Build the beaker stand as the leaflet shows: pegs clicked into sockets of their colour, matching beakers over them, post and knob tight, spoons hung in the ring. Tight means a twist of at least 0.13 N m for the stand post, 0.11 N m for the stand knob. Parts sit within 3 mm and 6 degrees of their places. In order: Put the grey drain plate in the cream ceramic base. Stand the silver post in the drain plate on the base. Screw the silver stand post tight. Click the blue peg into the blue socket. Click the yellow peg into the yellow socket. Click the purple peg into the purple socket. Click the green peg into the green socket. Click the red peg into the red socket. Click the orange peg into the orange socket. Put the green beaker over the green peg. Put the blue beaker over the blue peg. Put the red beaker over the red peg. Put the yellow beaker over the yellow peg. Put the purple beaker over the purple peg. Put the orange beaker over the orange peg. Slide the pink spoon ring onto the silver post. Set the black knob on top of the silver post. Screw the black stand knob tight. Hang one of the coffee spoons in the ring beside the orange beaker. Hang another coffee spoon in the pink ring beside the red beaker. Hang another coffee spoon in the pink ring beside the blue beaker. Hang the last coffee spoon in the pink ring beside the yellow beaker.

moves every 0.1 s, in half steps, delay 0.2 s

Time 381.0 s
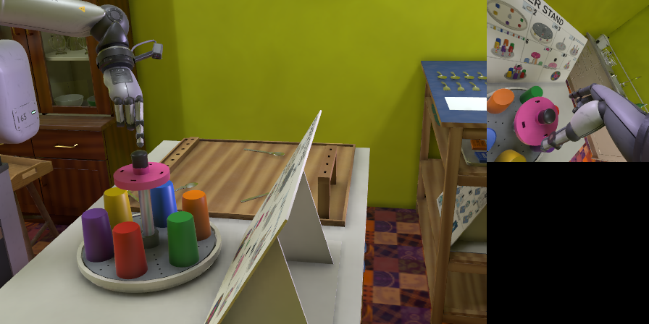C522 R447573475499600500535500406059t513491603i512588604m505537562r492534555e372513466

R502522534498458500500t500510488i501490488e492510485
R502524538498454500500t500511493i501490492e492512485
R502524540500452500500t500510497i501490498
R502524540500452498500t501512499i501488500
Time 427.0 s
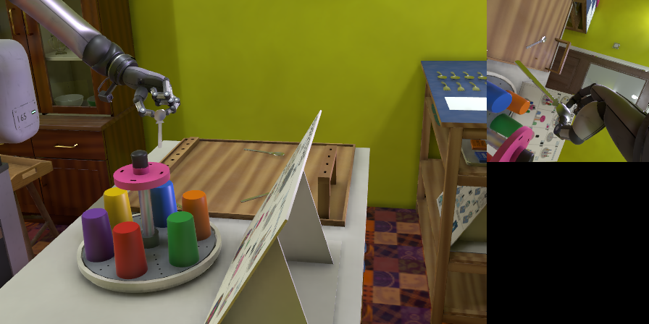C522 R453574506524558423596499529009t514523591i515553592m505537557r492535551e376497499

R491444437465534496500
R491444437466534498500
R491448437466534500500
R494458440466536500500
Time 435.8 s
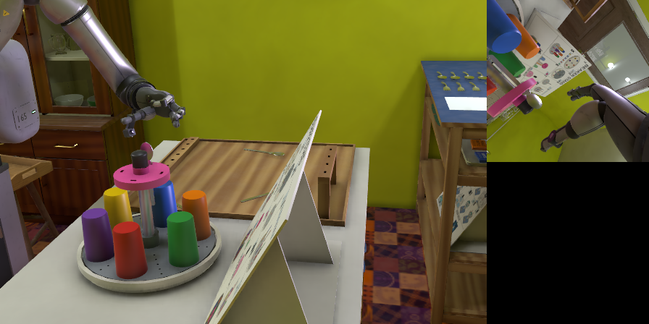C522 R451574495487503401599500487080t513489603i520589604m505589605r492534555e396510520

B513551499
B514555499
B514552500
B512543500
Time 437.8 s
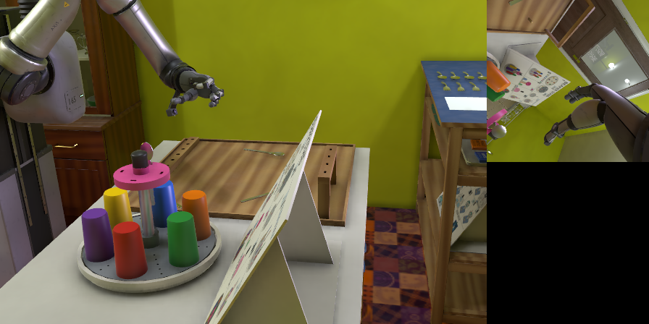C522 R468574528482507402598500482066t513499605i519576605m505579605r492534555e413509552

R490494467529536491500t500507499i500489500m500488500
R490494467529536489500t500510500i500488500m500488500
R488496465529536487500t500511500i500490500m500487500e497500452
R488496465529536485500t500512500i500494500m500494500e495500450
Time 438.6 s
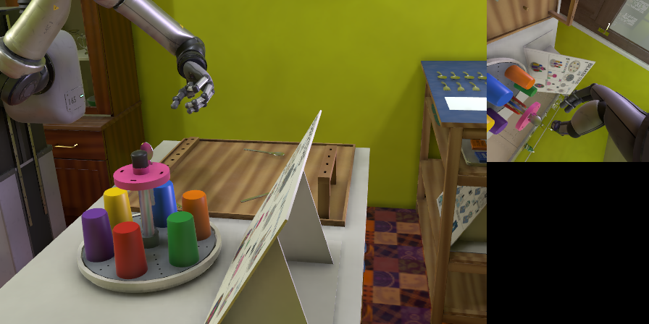C522 R464574517450541424584501446023t513519605i520553606m505555606r492534555e412508538

R486494465524536477500t500502499i500499499m500498499
R486494465522536478500t500505499i500499500m500498499r500500499
R486494465522536476500t500501500i500501501m501500500r500500501
R486496465520536476500t500503500i500500501m500499500r500500499
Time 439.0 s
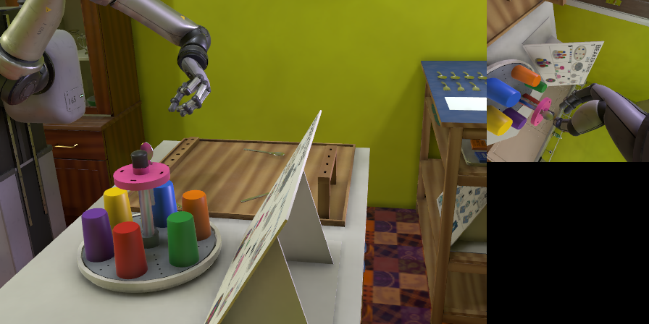C522 R462573512442557442571500429016t513523604i520552605m505552605r492534555e410508531

R484496465517534474500t500500501i500501501m500502501r500500501e477500456
R484496465517534472500t500502500i500499500m500499500r500501500
R482496466515536472500t499500500i500501499m500501500r500500501
R482496466515536470500
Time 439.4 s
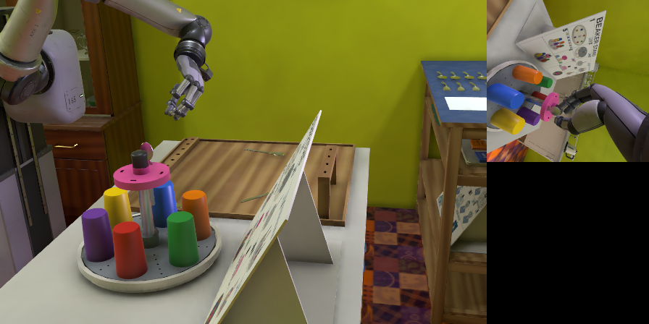C522 R459573506441572462554500416012t513526604i520552606m505551605r492534555e407507524

R482496468513536470500i500501500
R484496467511536471500
R482496468509536471500
R482496468507536469500e466498465
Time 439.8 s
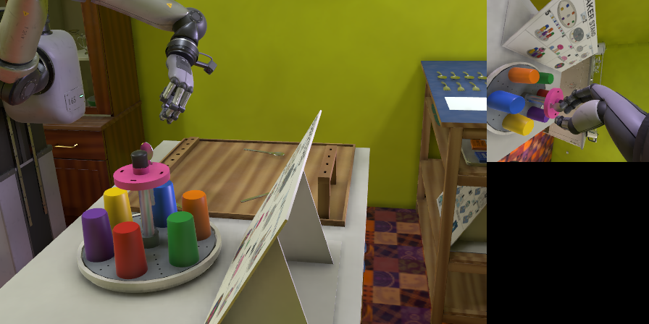C522 R457573501449584481536500407013t512526604i520552605m505552605r492534556e401507518

R482496468505536469500
R482496468505534467500
R480496468503536468500
R481496470501536468500
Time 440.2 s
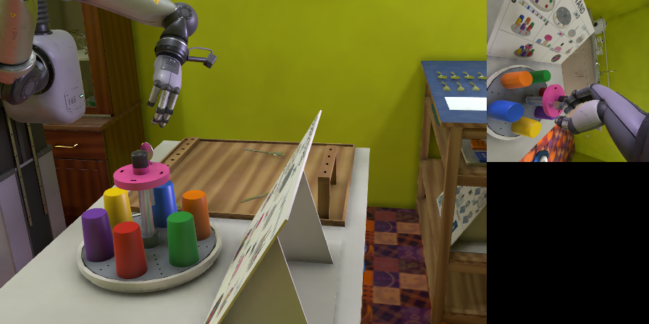C522 R454573496462592494515500401013t512526604i520552605m505552605r492534556e396506512

R481498470499536468500
R483496472497534468500e464498480
R483498472497534470500
R483498474495532472500
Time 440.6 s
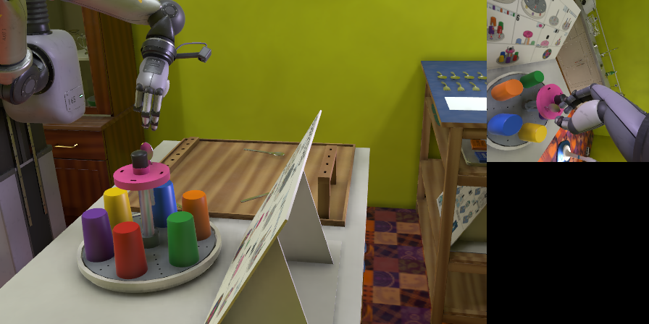C522 R452573490479598501494500400013t512526604i520552605m505552605r492534556e390506509

R486498479496526478500
R491498487496518484500
R493498495497510490500
hold
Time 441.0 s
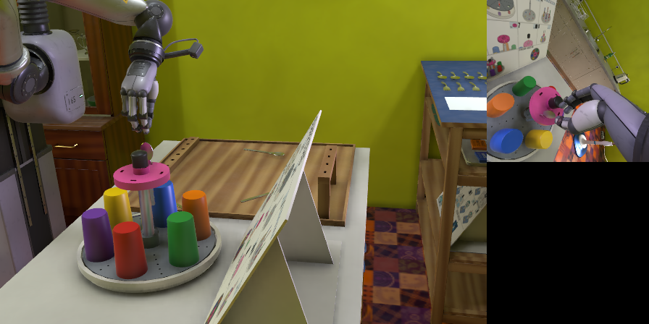C522 R450573485496600501476500403013t512526604i520552605m505552605r492534556e385505506

hold
R500498502
hold
hold
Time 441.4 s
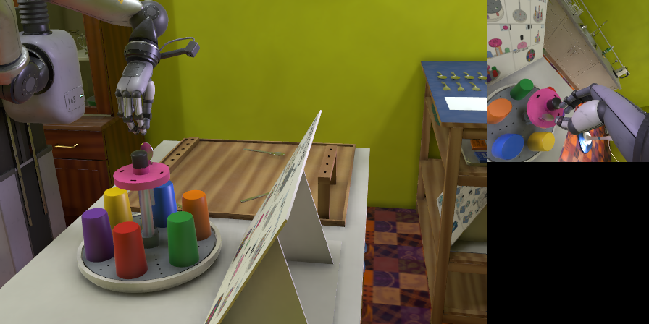C522 R449573484500600500472500404013t512526604i520552605m505552605r492534556e383505506

R500506502
R500516502
R500530502500498502500
R500540502
R498540502e511512489
R498532502
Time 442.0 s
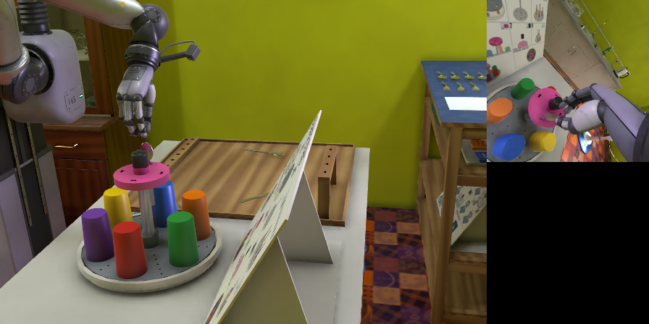C522 R449576484500600500472500404013t512526604i520552605m505552605r492534556e384505506

R498518502
hold
hold
R500500502
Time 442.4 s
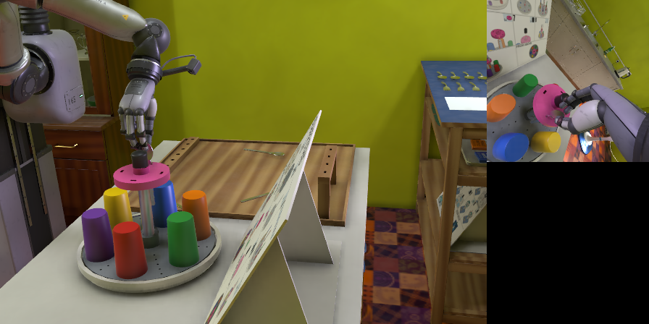C522 R449581484499600500473500404013t512526604i520552605m505552605r492534556e386507505

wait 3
Ri500499500
Rt500504500i500495500m500495500
hold
Ri500494500
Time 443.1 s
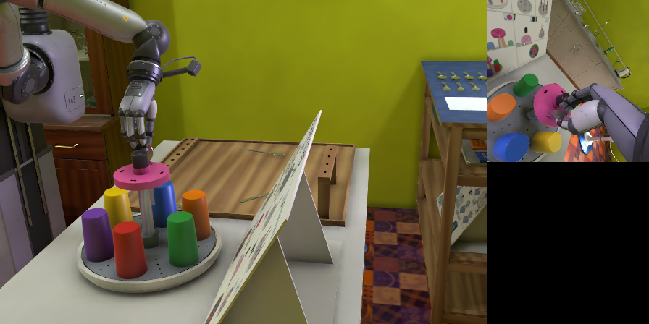C522 R449582484499600500473500404013t512526604i520552606m505552605r492534556e386507505

Rt500504500i500494500m500495500
Rt500504500i500494500m500495500
Rm500495500
Rt501502499i500497499m500499499
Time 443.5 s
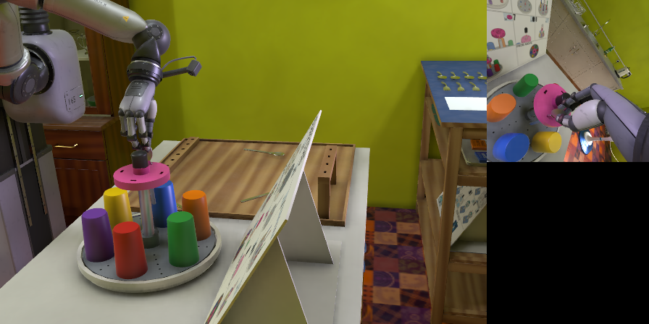C522 R449582484499600500473500404003t512530604i520546606m505546605r492534556e386507505

Rt501507497i499496498m500499498r500500498
Rt502512495i499496497m500497497
Ri499498498r500500497
R500488502t502513496i499496498m499494498
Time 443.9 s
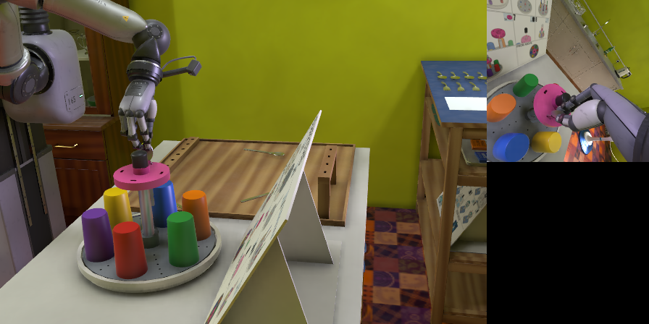C522 R449582484499600500473500404001t512530604i520541605m505545605r492534555e386507505

R500472502t502511497r500500498
R500444502i498493498r500500498
R498414502r500500498e473482511
R498388504e467480516
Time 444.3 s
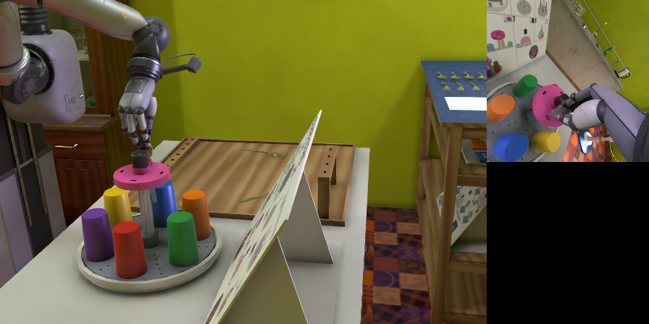C522 R449579484499600500473500404000t512532604i520544606m505545605r492534552e386507505

R498370502r500500498e470478519
R500374502500496500500e474480519
R502386500500490500500e477484514
R504416496502480500500r500501498
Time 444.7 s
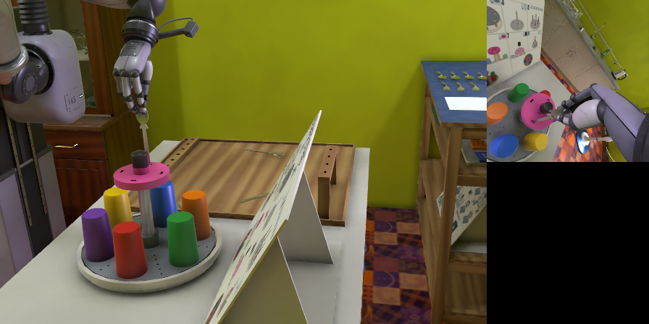C522 R449561484500600500473500404000t512532604i520544606m505544605r492534550e381504507

R507448491504470500500
R509474487506462499500
R511490487506456501500
R511498487506452501500r500501499
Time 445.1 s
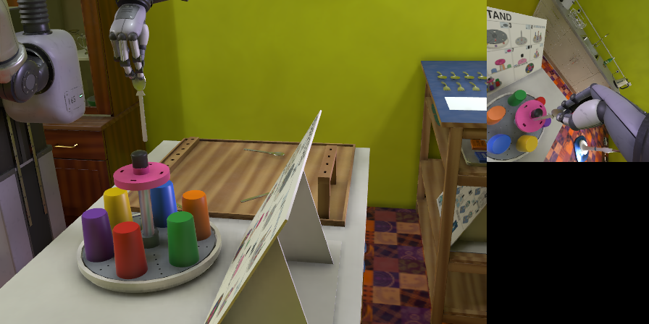C522 R450548483500600502485502401000t512532604i520544606m505544605r492535548e378502509

R513502487506452501500e476524462
R513506487506452501500e477532458
R513508487506452501500e481534456
R511510487506452501500e484532462
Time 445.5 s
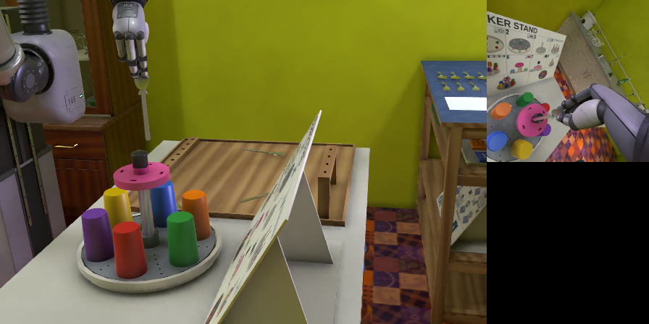C522 R452548480498600506512506401000t512532604i520544606m505544605r492535547e374504504

R511508487504452502500e486534461
R511508489504452504500e491546455
R511510489504452504500e496556448
R511512489505452506500e500562448
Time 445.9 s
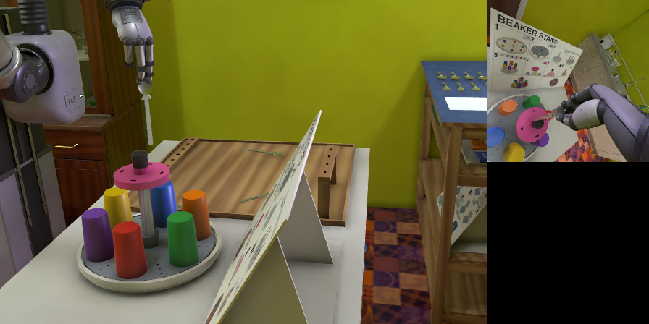C522 R454549478495600508539509408000t512532604i520544606m505544605r492536547e371510497

R509514489505452506500e503564451
R509514491505452506500e505562457
R507514493505452506500e508560463
R507516493505452506500e507550471
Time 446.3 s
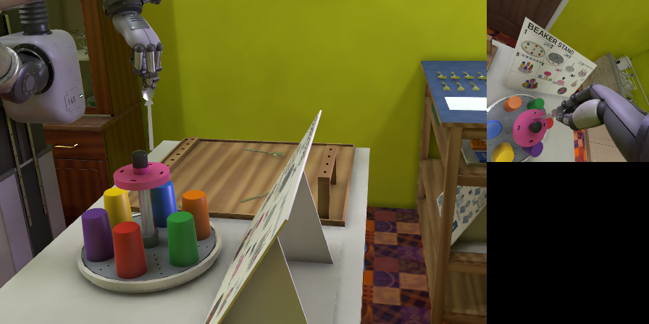C522 R455552476489599509563513423000t512532604i520544606m505544605r492536547e371519489

R507516493505452506500
R507516493503454506500
R506514495503454506500
R506512495502462504500
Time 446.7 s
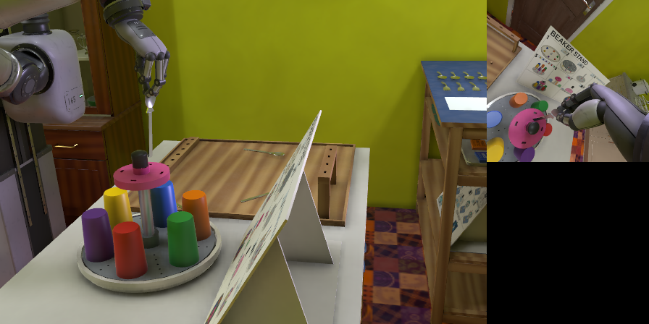C522 R456554474484598508581518444000t512532604i520544606m505544605r492536547e372528484

R504508498500470502500t501511496r500501500
R502506500500482502500
hold
R500500502
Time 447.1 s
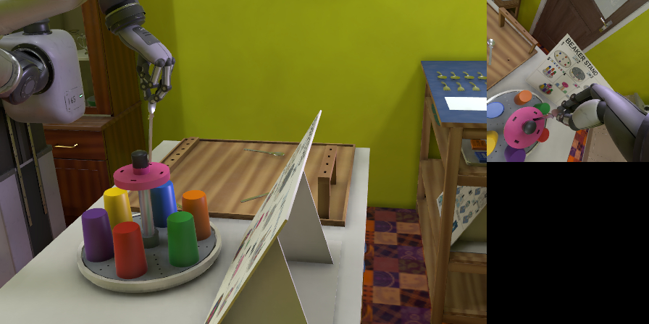C522 R457557473480598505591520463000t512532604i520544606m505544605r492536547e373530483

hold
hold
R500500504500498496500
R500504504499494492500
R498508504498488484500
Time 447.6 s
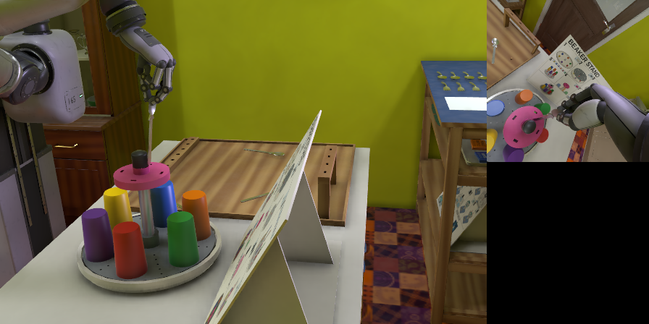C522 R457557473480598504591521465000t512532604i520544606m505544605r492536547e373530483

R498510504498484478500
R498510504498486480500
R498508504498488484500
R500504504
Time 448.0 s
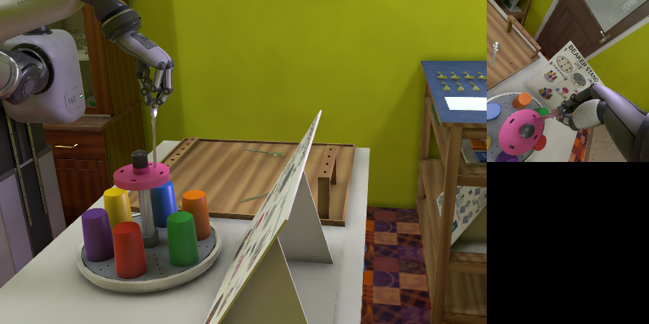C522 R457559473488599502595512471000t512532604i520544606m505544605r492536547e370533481

hold
R500500504500500498500
R500498502
hold
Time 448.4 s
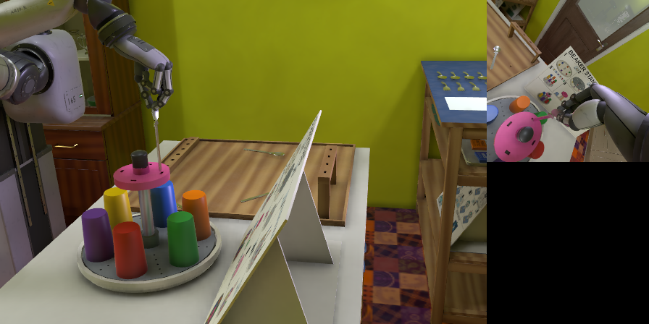C522 R458559473494600501597506475000t512532604i520544606m505544605r492536547e367537479

hold
hold
hold
R500500502
hold
hold
R500498502
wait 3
R502498504
hold
hold
